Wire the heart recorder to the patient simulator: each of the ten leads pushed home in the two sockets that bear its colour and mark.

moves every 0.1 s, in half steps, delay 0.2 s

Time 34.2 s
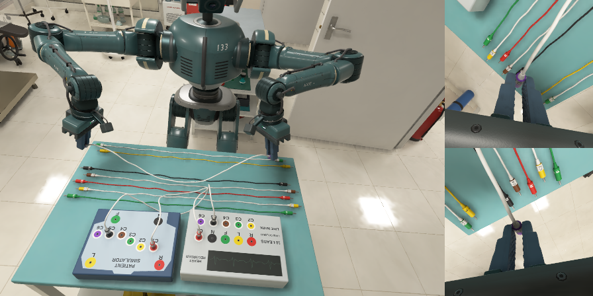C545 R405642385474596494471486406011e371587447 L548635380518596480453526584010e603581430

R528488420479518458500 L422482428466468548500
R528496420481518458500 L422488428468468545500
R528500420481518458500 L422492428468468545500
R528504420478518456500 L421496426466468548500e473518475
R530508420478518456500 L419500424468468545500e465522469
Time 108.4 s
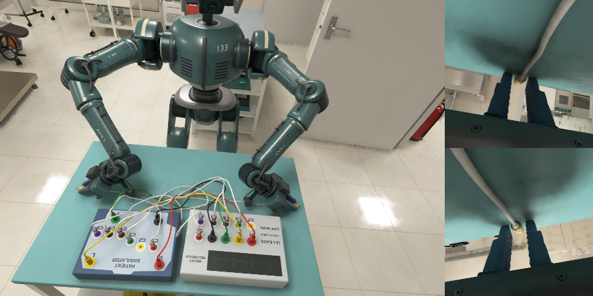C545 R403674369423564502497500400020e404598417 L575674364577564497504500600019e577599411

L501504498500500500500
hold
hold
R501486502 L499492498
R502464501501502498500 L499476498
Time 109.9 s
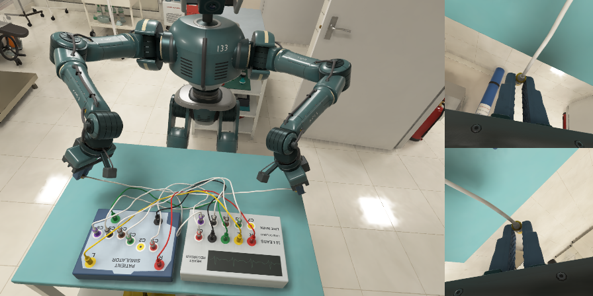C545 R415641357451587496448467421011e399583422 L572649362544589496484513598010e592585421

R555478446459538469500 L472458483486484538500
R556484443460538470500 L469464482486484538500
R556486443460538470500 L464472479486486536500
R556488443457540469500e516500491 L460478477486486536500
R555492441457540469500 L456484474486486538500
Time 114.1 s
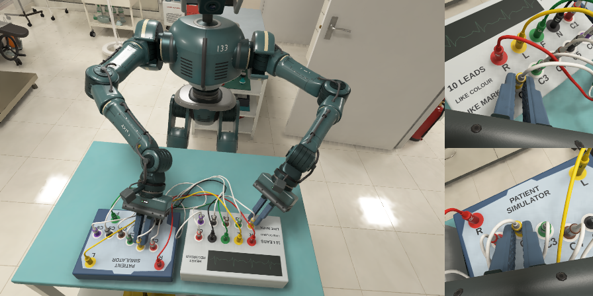C545 R462660321486576436403501523011e421600411 L535656337452576456433500574010e600604424

R502546499508500498500 L501546502507500496500
R502546501 L502550501509500495500
R502544501 L502542501509502495500
R502542501 L502540501
R502530501 L501528502507502496500
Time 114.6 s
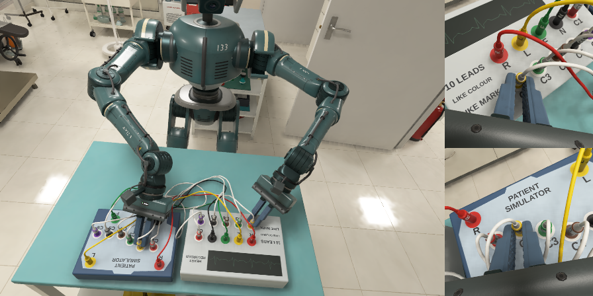C545 R462661321485575436403502524011e422603411 L535658337452575456433500574010e599606424

R502516501506498498500 L501516502505500496500
R502506499504498499500 L500506500504500499500
R502498499500500500500e502490499 L500496500502500501500
R502496499
hold
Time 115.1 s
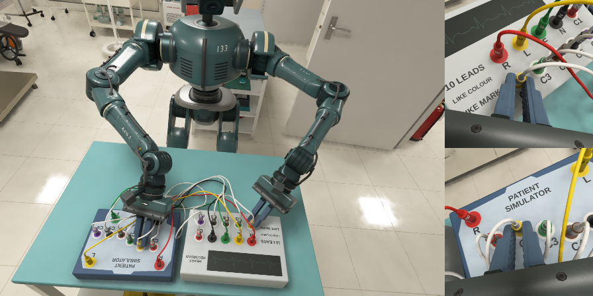C545 R462661321486576436403501524011e421602411 L535658337452576456433500574010e600606424

hold
R502496499499498498510 L500494500498500501510
R502496499499498498508 L500494500498500501508
hold
hold
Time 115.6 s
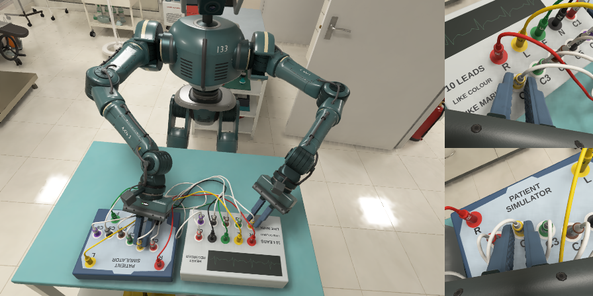C545 R462661320486576436403502523018e421601411 L534657337451576456433500574020e600606424

R499498504 L503498503
R501488510 L509488508
R502472520 L517470516e519482513
R503454530 L530450522e527474525
R501440537 L537438524e530470531
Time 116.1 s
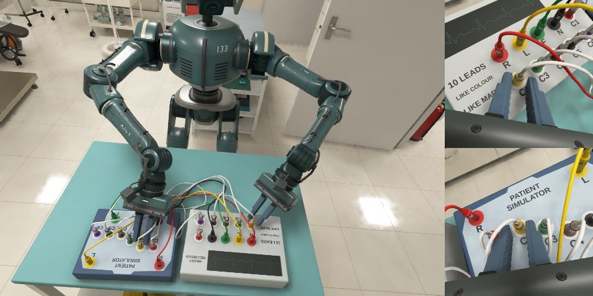C545 R462659322486576436403502523019e420600411 L536655338451576456433500574018e601605425

R495434537 L540434523e528474529
R487432531500502500532 L544432520502500499531
R477432528 L549434517
R472440525 L548440513
R472450517 L544450508
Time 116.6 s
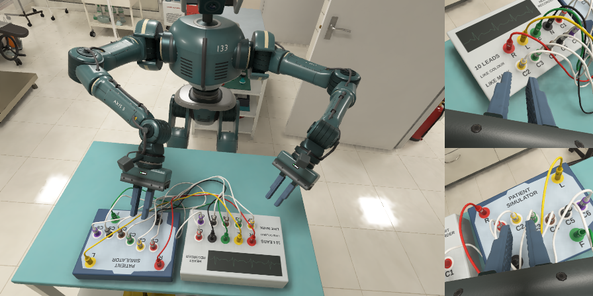C545 R461642331486575436403502524023e412589415 L547637344451576456433500574024e609598433

R476464511 L535464504
R483478505 L522480504
R490488503 L511490503
hold
hold
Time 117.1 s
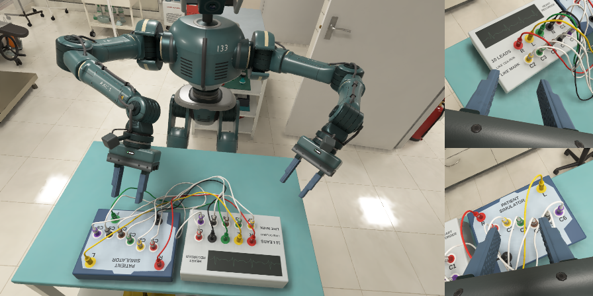C545 R454631335486575436403502524051e404584419 L556627346451576457433500574049e612595438

hold
hold
hold
hold
hold
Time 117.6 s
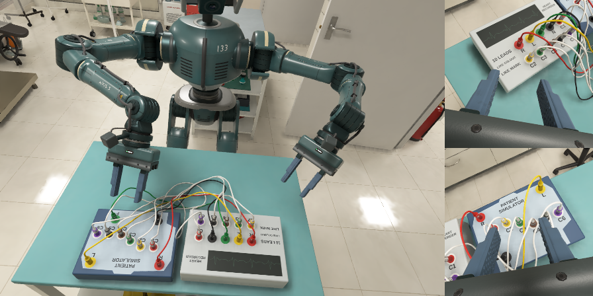C545 R454630335486575436403502524051e404584419 L556627346451576457433500574049e613595438

hold
hold
hold
hold
hold
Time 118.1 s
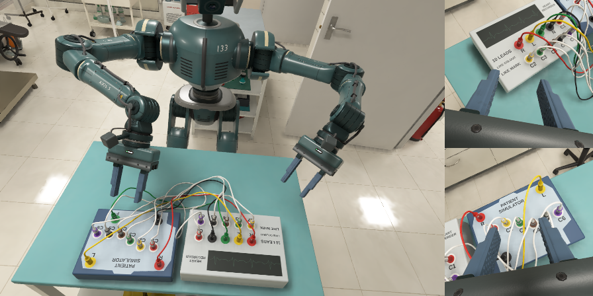C545 R454631335486575436403502524051e404584419 L556627346451576457433499574049e613595438

done
